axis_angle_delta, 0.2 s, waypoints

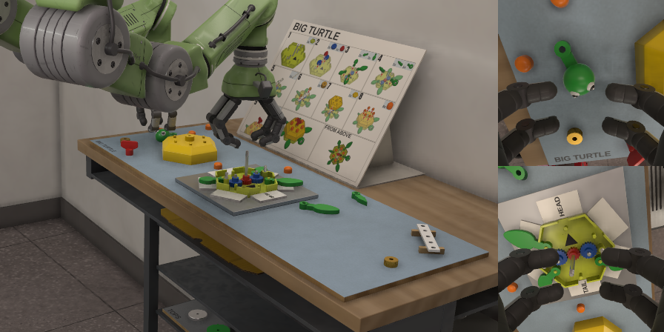R 459 -11 103, 0 0 -100, -97 23 0, 36, tips 19 -26 131, 18 25 131, -18 25 131, -18 -25 130. L 471 352 38, 1 0 -100, -18 -98 0, 41, tips 18 28 130, 18 -29 131, -18 -28 130, -18 29 131. Base. Camera -344 -1142 522, 55 77 -31, 82 -57 5

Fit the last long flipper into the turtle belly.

right position: 2.2 -2.6 -0.3; rotation: -0.01 -0.02 -1.00 24.0; gripper: 3.6; thumb: 0.0 0.0 -0.1; index: 0.0 0.0 0.0; middle: 0.0 0.0 0.0; ring: 0.0 0.0 0.0
left position: 0.0 0.0 0.0; gripper: 4.1; thumb: 0.0 0.0 0.0; index: 0.0 -0.1 0.0; middle: 0.0 0.1 -0.1; ring: 0.0 -0.1 0.0
base: 0.0 0.0 0.0
